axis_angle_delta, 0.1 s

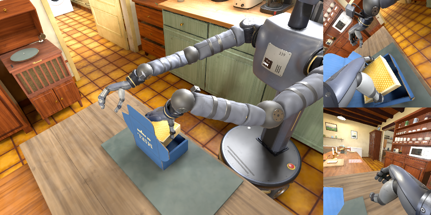R 868 -162 158, 57 40 -71, 81 -39 43, 42, tips 15 18 124, 21 75 125, 4 76 125, -12 76 122, -27 78 109. L 708 48 136, 4 5 -100, -42 91 3, 96, tips 2 3 123, 24 -117 117, 4 -115 119, -15 -114 116, -28 -103 103. Base. Camera 902 574 766, -26 -69 -68, -90 42 -9

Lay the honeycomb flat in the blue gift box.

right position: -0.1 0.0 0.1; rotation: 0.24 -0.75 0.62 0.1; gripper: 4.2; thumb: 0.0 0.0 0.0; index: 0.0 -0.1 0.0; ring: 0.0 0.0 0.0; little: 0.0 -0.1 0.0
left position: 0.8 -0.5 -0.6; rotation: 0.00 0.13 -0.99 6.5; gripper: 8.8; thumb: 0.1 -3.3 0.1; index: -0.1 0.9 0.4; middle: 0.1 1.1 0.2; ring: 0.0 1.1 0.3; little: -0.1 -0.3 -0.2
